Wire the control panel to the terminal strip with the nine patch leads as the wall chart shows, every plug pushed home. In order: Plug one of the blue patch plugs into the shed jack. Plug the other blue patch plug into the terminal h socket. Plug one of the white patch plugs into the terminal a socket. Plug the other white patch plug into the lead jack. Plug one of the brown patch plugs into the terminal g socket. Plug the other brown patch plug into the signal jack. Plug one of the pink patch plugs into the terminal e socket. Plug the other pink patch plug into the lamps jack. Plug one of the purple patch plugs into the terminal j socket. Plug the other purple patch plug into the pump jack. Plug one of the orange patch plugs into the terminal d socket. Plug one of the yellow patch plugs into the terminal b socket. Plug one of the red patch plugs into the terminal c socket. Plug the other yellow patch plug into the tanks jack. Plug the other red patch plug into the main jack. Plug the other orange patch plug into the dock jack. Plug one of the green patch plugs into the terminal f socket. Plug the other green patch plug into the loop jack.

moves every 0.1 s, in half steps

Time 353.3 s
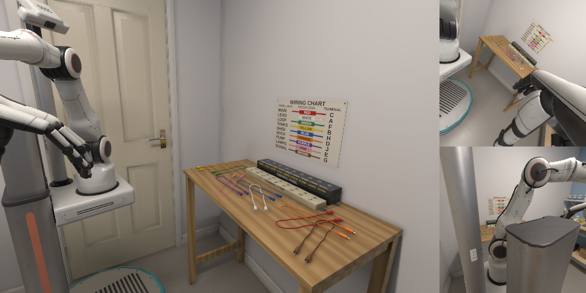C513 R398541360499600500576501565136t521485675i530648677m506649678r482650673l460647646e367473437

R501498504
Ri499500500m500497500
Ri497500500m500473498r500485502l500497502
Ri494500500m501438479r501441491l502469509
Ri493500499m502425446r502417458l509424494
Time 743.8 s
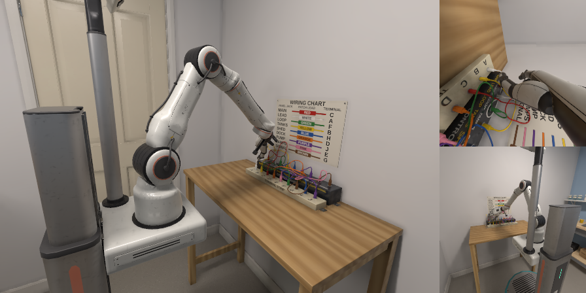C513 R580576537572562531460500592047t596624622i532692649m505692665r476664667l450620649e484471435

Rt484536474i507513488m501538477r498563474l482576480
Rt490513488i503501500m500507494l494528482
Rt500489508i492470524m499469519r500490507l498505496
Rt495468519i487423540m499402522r503435524l504470517
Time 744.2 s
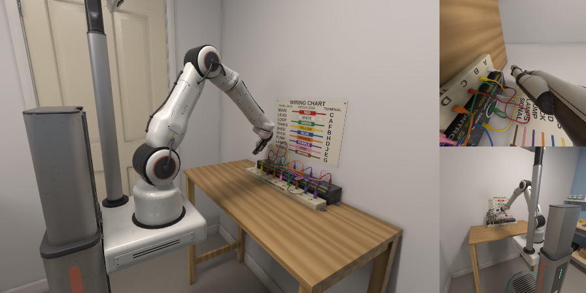C513 R580575537572562531460500592022t580640612i531679661m505688667r476687654l440666629e484471435

Rt480449519i489389528m502365474r507378495l517418515
Rt461440503i496412508m504397435r509384441l526395470
Rt460448491i501454496m504458444r507437431l520427442
Rm501493478l513475453
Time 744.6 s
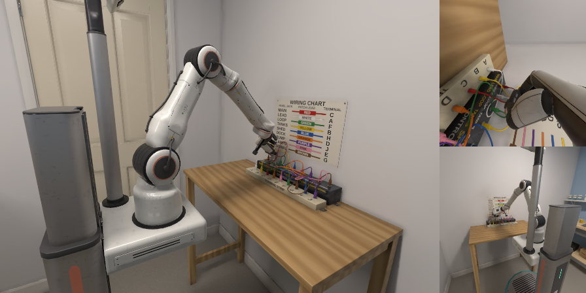C513 R580575537572562531460500592000t538571618i523576679m509563614r486557604l467554597e484471435

Rt488487495i500498500r500498490
Rt495496498i500497499m500499497r500500492l501500493
R503500499502496504500m500499497l500501495
R508506498504488512500m500499497r500501496l500501496
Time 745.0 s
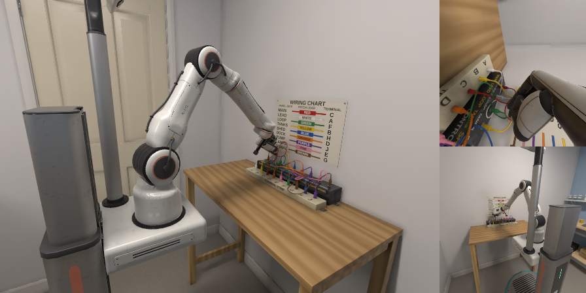C513 R580576537570563534458498591000t530563614i524572678m509561610r486557594l468555586e485472435

R513512494507482520500i500497499m500499497
R513514494508480521500t500499500m500500497
R513514494507480520500
R512514496505480522500i500498500m500501498
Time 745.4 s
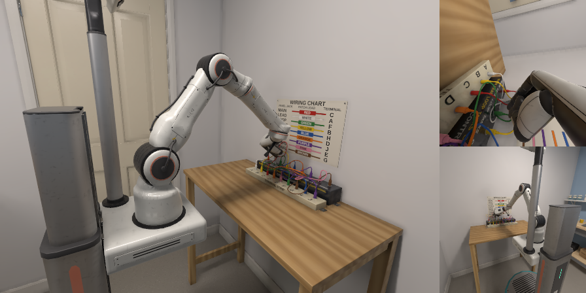C513 R582580537554571545446487584000t530563614i524570677m509561607r486557594l468555585e494477436

R514514497505480522500i500498500
R515514495508480521500
R515522498507484516500
R517538503502492508500
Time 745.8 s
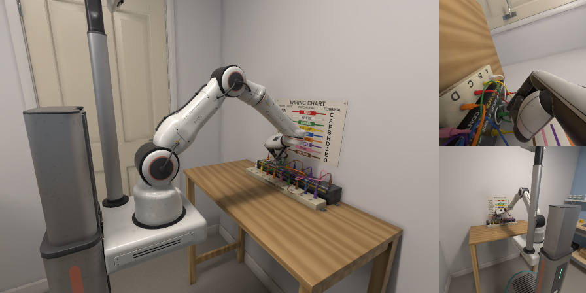C513 R584584538538575554439477576000t530562614i525567677m509562606r486557594l468555585e505486438

R512544507501498503500
R509538505
R504524500
R501516498
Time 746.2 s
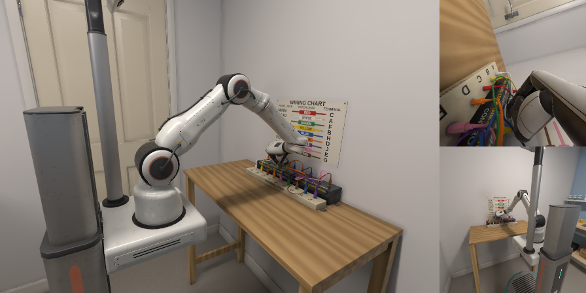C513 R586592539537575554439476575000t530562614i525567677m509562606r486557594l468555585e510492440

R500510504i500501500
R501510517
R505508526
R511508528i499503501
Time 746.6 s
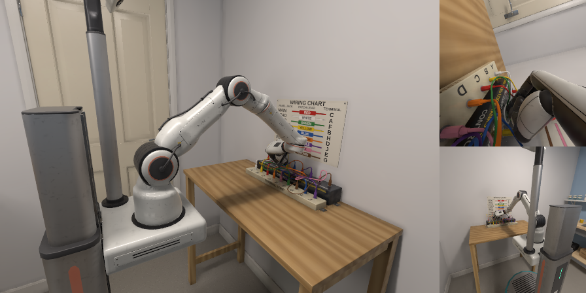C513 R586592542537575554439476575000t530561614i525563675m509562606r486557594l468555585e510493441

R520508526
R528508524
R532510521
Ri499506502
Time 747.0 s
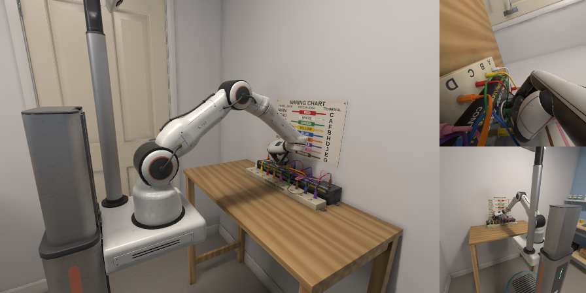C513 R590592546537575554439476576000t530562614i525565676m509562606r486557594l468555585e512497444

Ri499506502
R503508499i499506502
Ri499506502
R502504501
R502496501
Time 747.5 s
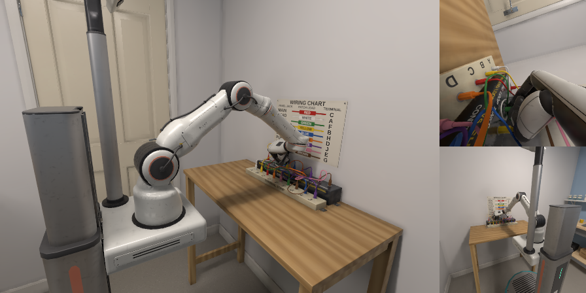C513 R590592546538575554439476575000t530562614i524569677m509562606r486557594l468555585e513497444

R498478499
R490452497
R479424488i500499500m500499499
R469412481i501496499
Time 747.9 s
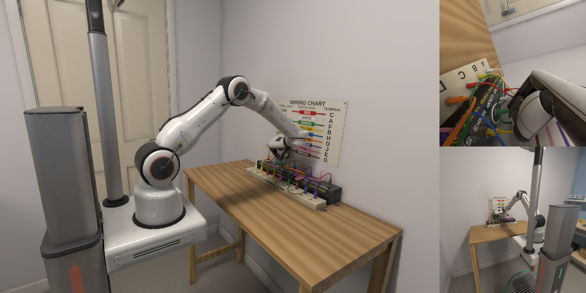C513 R589583545538575554439476576000t530562614i524572678m509562606r486557594l468555585e509491442

R474428485
R486466492
Rm500501501
hold
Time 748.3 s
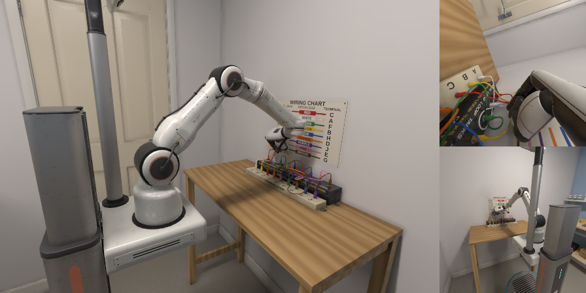C513 R585574543538575554439477576000t530562614i525568677m509561605r486557594l468555585e504486439

hold
hold
Rt499501509i498511503
Rt498493535i496536506
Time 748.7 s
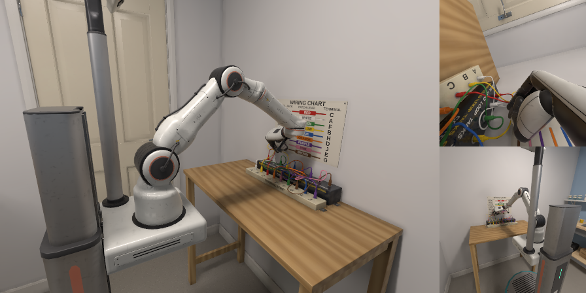C513 R585574543538575554439476576000t529563621i524574679m509562606r486557594l468555585e504486439

Rt494463558i496554505l501500500
Rt493429549i499562498
Rt495436523l501501500
Rt498461500i501527494
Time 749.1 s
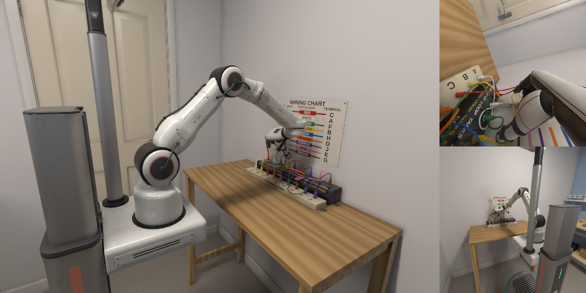C513 R585574543538575554439476576084t523495678i522640679m509562606r486557594l469555585e504486439

Rt499482495i500515495
Rt498486496i500507498l501500500
Rt498494498i500498500
R496496491498506492500t498507500i499491501
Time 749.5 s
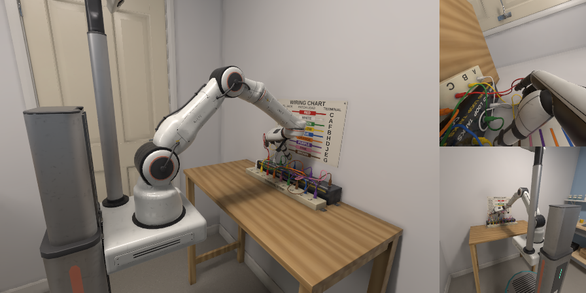C513 R585575544538575554439476576094t523489676i522645677m509562606r486557594l470556585e504486439

R488498486498514480500t498514501i499488502
R480500483497520475500t499512500i500486501
R478504482496522472500t499511500i500487500
R480506483495522474500t500510500i500490500
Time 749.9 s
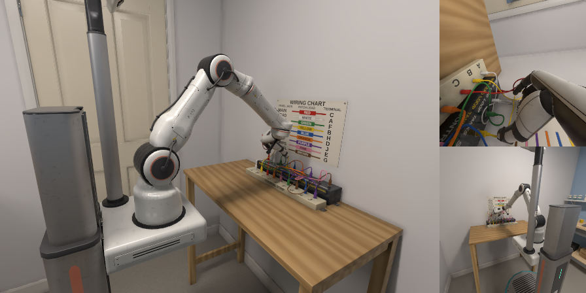C513 R583575540558567546447488584067t521506677i521627678m509562606r486557594l470556585e495478437

R477508484495522474500t500511500i500490500
R479506485497520475500t500510500i500488500
R480506483497520475500t500509499i500489498
R485506486495514481500t500508495i500489489
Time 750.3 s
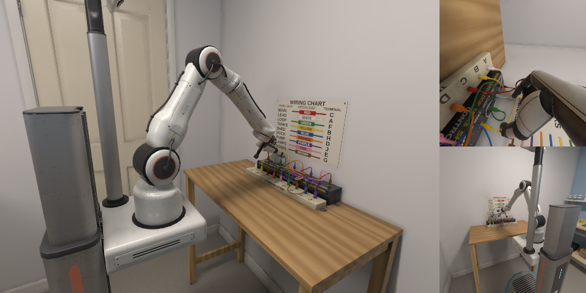C513 R580576537575556535459499591047t522519676i521612677m509562606r486557594l470556585e485472435

R491502492496506491500t500509489i502488480
R498498496499502497500t501509484i502489482
Rt500504491i502490491
R499498497t501504490i501490498
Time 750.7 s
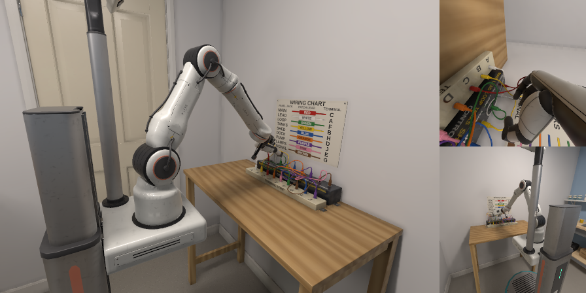C513 R579576536577554533460500592029t522529662i524597657m509562606r486557594l470556585e484471435

Rt501509493i501489500
Rt502512494i501494499
Ri501494499
Rt501506500
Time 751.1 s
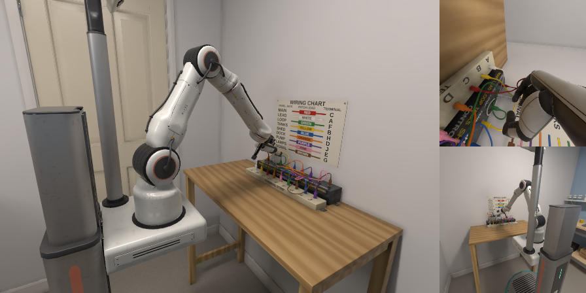C513 R579576536577554533460500592013t524540655i525588656m509562606r486557594l470556585e484471435

Rt500507500
Rt500500499i500498499m500500499
Rt501506496i502490496m500500496r500501497l500500497
Rt500502500i500499500m500500501r499500500l501500500
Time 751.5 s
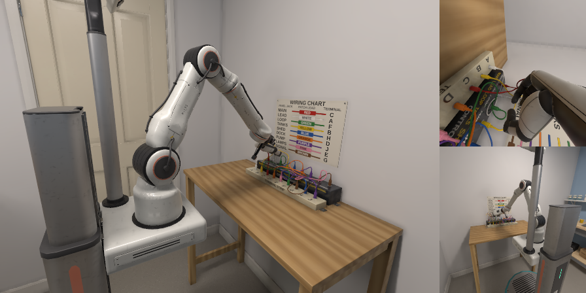C513 R579576536577554533460500592004t525546653i526581654m509562603r486558592l470556583e484471435

Rt500501501m500500502r500500501l500500501
Rt500506499i500496499m500500499r500500499l500500499
Rt500502501i500502501m500500501r500500501l500500501
Rm500500501r500500501l501500501
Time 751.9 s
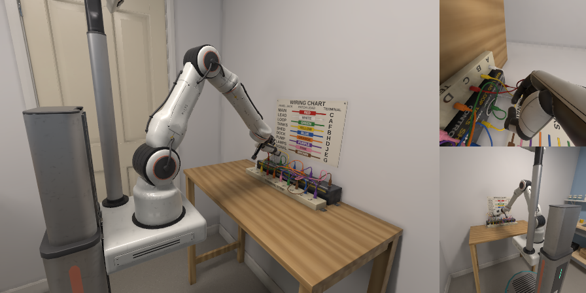C513 R579576536577554533460500592001t525549654i526583656m509562605r486557593l469555584e484471435

Ri499504502
Rt500499500
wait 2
R501500498
R521518508
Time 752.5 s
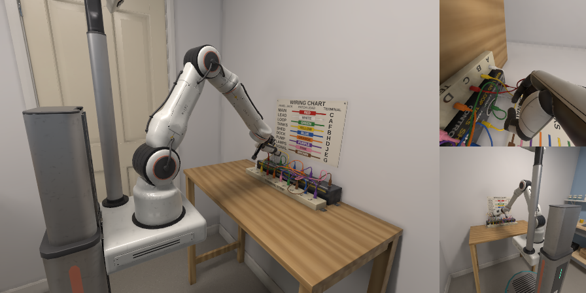C513 R580576537577554533460500592004t524548654i525585657m509562606r486557594l470555585e484471435

R540538519
R548544524
R543532521
R524516510
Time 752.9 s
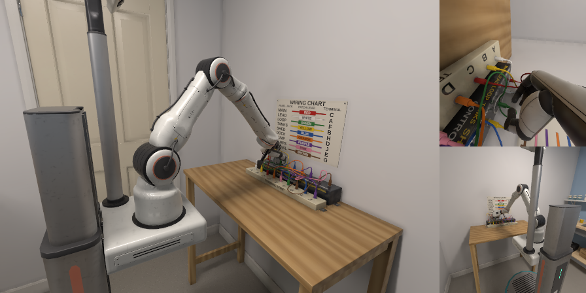C513 R590585542577555533460501592004t524548654i525585657m509562606r486557594l470555585e493479442

R506504501
R499496497
hold
R501498498t500501500i500499499
R509502505
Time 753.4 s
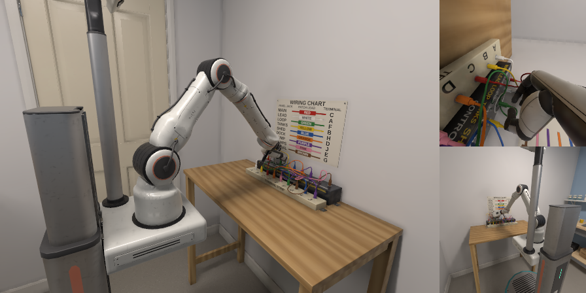C513 R590585542577554533460500592004t524548654i525585657m509562606r486557594l470555585e494480442

R516506512
Ri500499500
R502498501502500501500
R499498497
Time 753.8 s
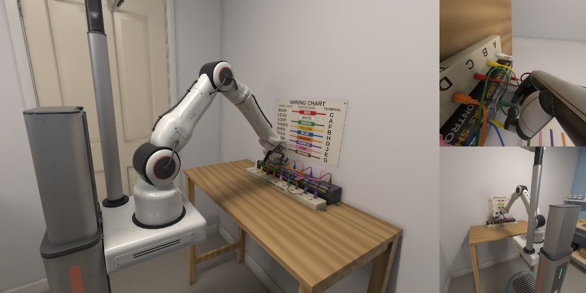C513 R592586544577554533460500592003t525549654i526584656m509562606r486557594l470555585e496482444

Rt500502500i500498500
Rt500504500i500496500
Rt500504500
Rt500504500i501495500
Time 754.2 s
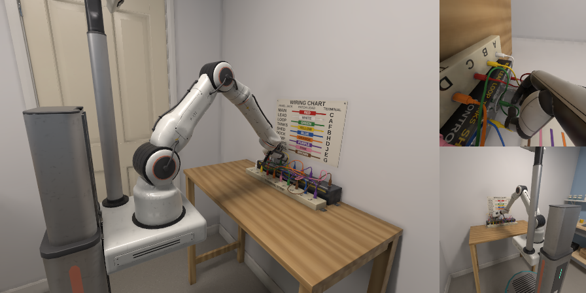C513 R592586544577554534460500592000t525552654i526581656m509562606r486557594l470555585e496482444

Rt500503500i501495500
Rt500503500
Rt500504500i500495500
Ri499500500
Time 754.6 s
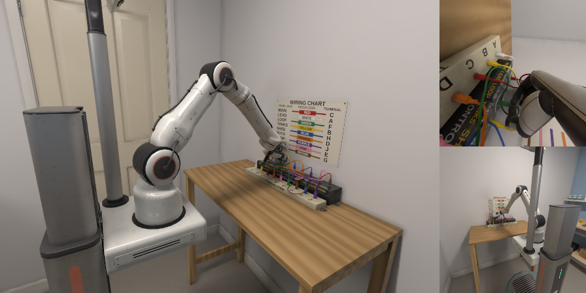C513 R592586544577554534460500592000t525555655i526577657m509562606r486557594l470555585e496482444

Rt500504498i500495498m500500499r500500499l500500499
Rt502513493i503487492m500500496r500500496l500500497
Rt502511494i503487493m500499495l501500496
Rt501508496i501492496m500500495r500500496l501501496
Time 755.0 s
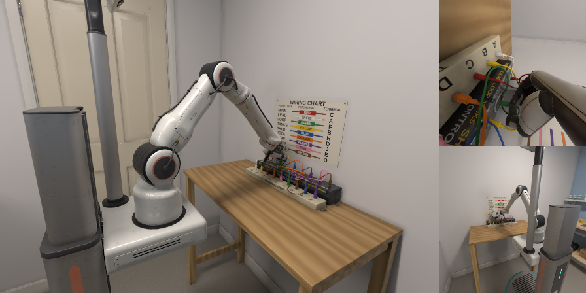C513 R592586544577554534460500592000t525556654i527576657m509561602r486557591l470556582e496482444

R499502497t500504498i500495498m500500496r500501496l501501497
R499506497t500503498i500496498m500501498r500501498
R499510497m500500501
R498514496r500500501l500500501
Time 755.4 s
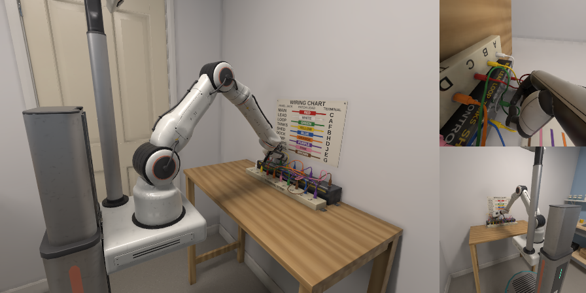C513 R592587544577554534460500592000t524555654i526576657m509562599r486558588l470557579e496482444

R495518492
R497518493
R499514497
R503516499
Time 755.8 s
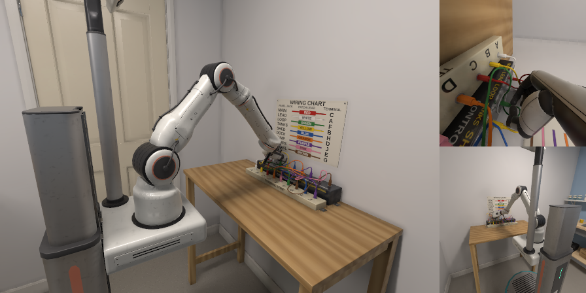C513 R592588544577554534460499592000t523555654i526576656m509561600r486558589l470557580e497483444

R505518499
R502518497
R500518496
hold
hold
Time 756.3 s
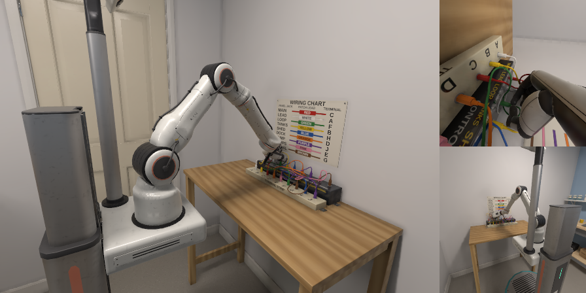C513 R592588544577554534460499592000t522555653i526576656m509561600r486558589l470557580e497483444

R499508497t502503499i500497499m500500501r500500501l500500501
R499500497500500500500t502501500i500501500m500500503r500500502l500499502
R499498497t502495501i499507501r500500503l500500502
Rt502493501i499509501m499500503r500500503l500500503
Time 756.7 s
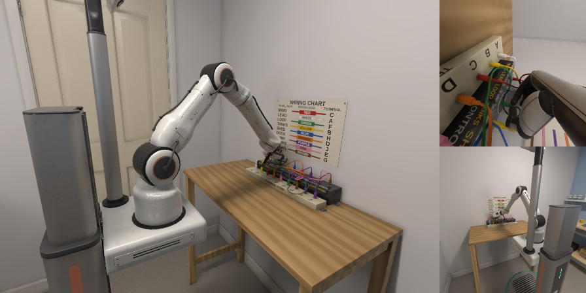C513 R592588544577555534460499592000t524552654i526580657m509561603r486558591l469556582e497483444

Rt502493501i499508501m499500503r500500503
Rt500497500i499505500
Ri499504500l501499501
hold
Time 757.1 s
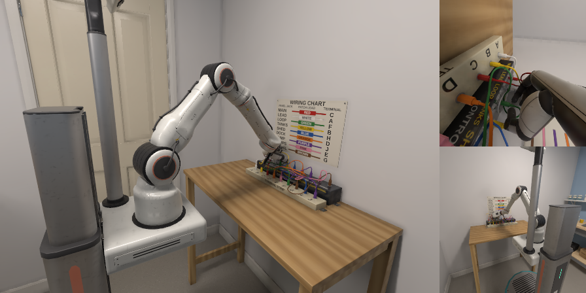C513 R592588543577554534460499592004t525548654i525586656m509561605r486558594l470556585e497483444

R497496498
R491494495
R486492492
R481488489t500497500i499504500
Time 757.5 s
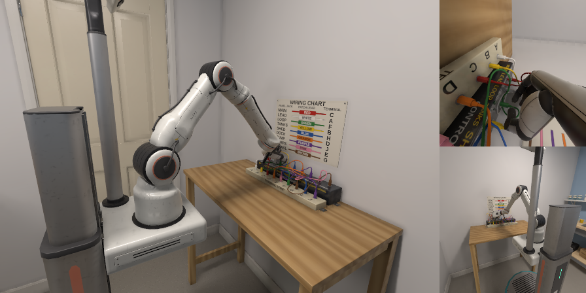C513 R590587543577554534460499592005t524548654i525588657m509561605r486558594l470555585e496481443

R475484483t500491500i499509499
R472476476t500490501i499508500
R470476456t500493500i500504500
R471480436
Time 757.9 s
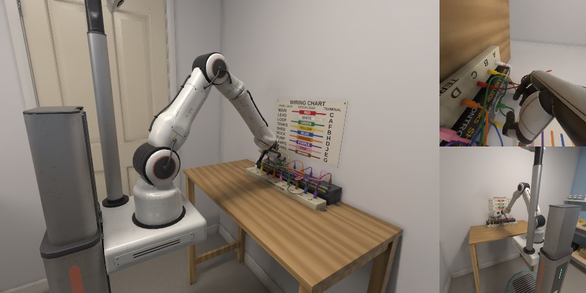C513 R584583536577554534460499592019t524538655i524596656m508561605r486558594l470555585e490476439

R475486413497500501500
R478492393
R481498384497496501500
R482502382498494499500
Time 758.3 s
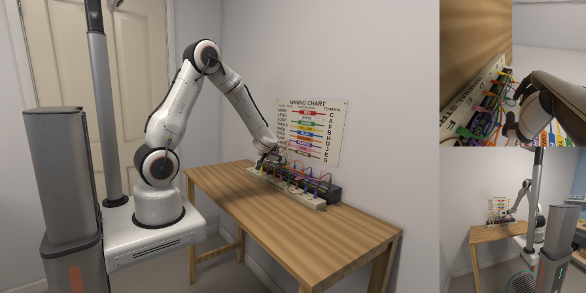C513 R579581514576554536458500591020t524537654i524596656m508561605r486558594l470555585e484469428

R484502383498496499500
R483502385498496499500
R482502382497496501500
R482502382497498501500
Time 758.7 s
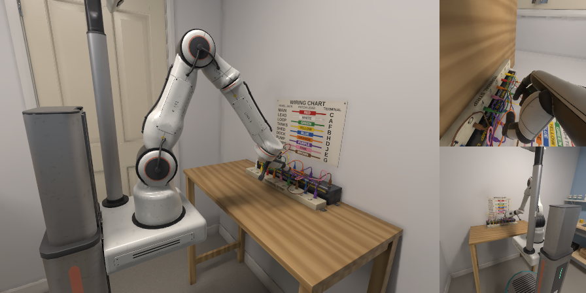C513 R575582489575553539454501589020t524537654i524596656m508561605r486558594l470555585e480466418

R484502383
R483502385499504502500
R483502385499508502500
R483502389498512503500
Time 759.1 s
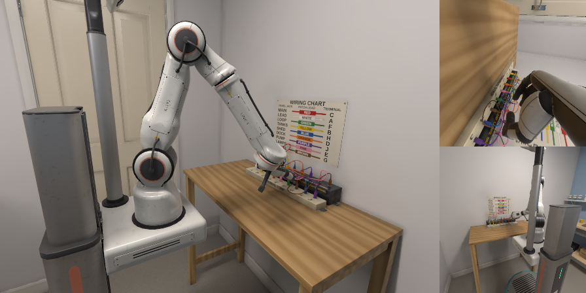C513 R570582465576553537456500590020t524537654i524596656m508561605r486558594l470555585e475463410

R485504397498510503500
R488504416498508503500
R495502450
hold
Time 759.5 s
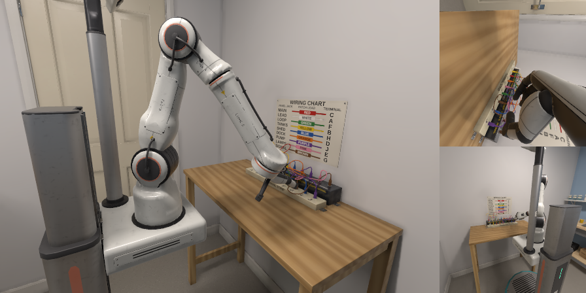C513 R568582450577554534460499592020t524537654i524596656m508561605r486558594l470555585e472462405

hold
R500500500
hold
hold
hold
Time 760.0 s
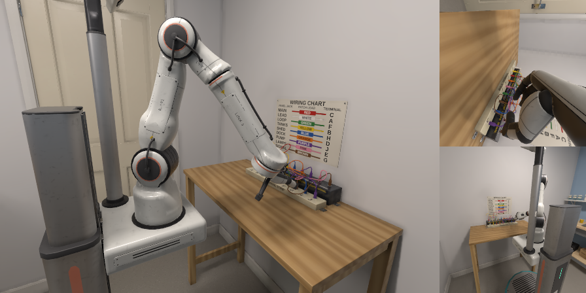C513 R568583450577555533460500592020t524537654i524596656m508561605r486558594l470555585e472462405

R500502500
hold
hold
hold
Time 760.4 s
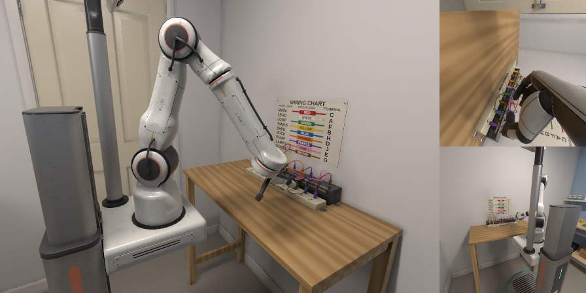C513 R568583450577555533460500592020t524537654i524596656m508561605r486558594l470555585e472462405

hold
hold
hold
hold
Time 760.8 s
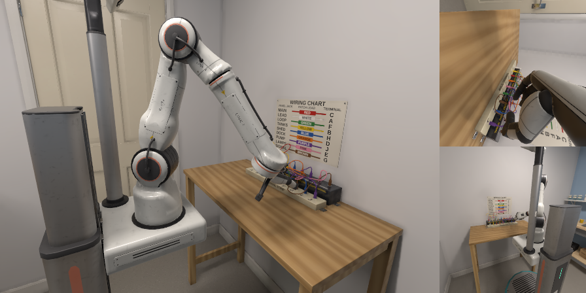C513 R568583450577555533460500592020t524537654i524596656m508561605r486558594l470555585e472462405

hold
hold
hold
hold
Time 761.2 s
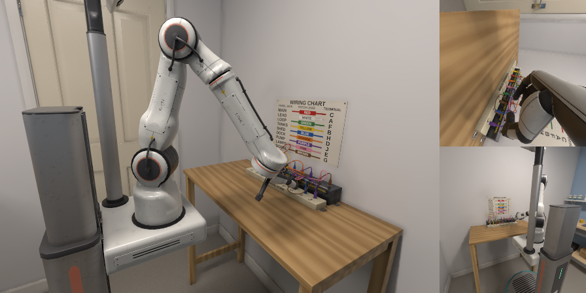C513 R568583450577555533460500592020t524537654i524596656m508561605r486558594l470555585e472462405

done
